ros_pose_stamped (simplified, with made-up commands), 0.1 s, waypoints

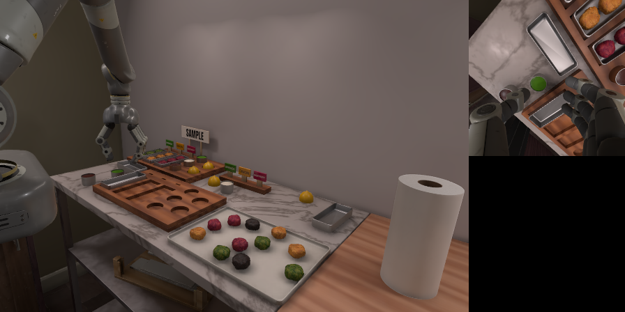R 446 386 91, -2 2 -100, 84 -54 -3, 63, tips 0 -45 176, 30 43 178, 0 42 178, -30 42 178. Base. Camera 85 -621 392, 63 73 -28, 76 -65 3
pose: {position: {x: 0.4456, y: 0.3860, z: 0.0905}, orientation: {x: -0.876, y: -0.482, z: 0.006, w: 0.012}}
gripper: {position: 0.0634}
thumb: {thumb_x: 0.0000, thumb_y: -0.0446, thumb_z: 0.1759}
index: {index_x: 0.0303, index_y: 0.0427, index_z: 0.1782}
middle: {middle_x: 0.0000, middle_y: 0.0422, middle_z: 0.1779}
ring: {ring_x: -0.0303, ring_y: 0.0423, ring_z: 0.1776}
base: {forward: 0.0000, left: 0.0000, turn_left: 0.000}

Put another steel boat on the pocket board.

pose: {position: {x: 0.4715, y: 0.4177, z: 0.0904}, orientation: {x: -0.792, y: -0.611, z: 0.002, w: 0.007}}
thumb: {thumb_x: 0.0000, thumb_y: -0.0450, thumb_z: 0.1754}
index: {index_x: 0.0303, index_y: 0.0422, index_z: 0.1779}
middle: {middle_x: 0.0000, middle_y: 0.0423, middle_z: 0.1779}
ring: {ring_x: -0.0303, ring_y: 0.0418, ring_z: 0.1777}
base: {forward: 0.0002, left: 0.0000, turn_left: 0.000}
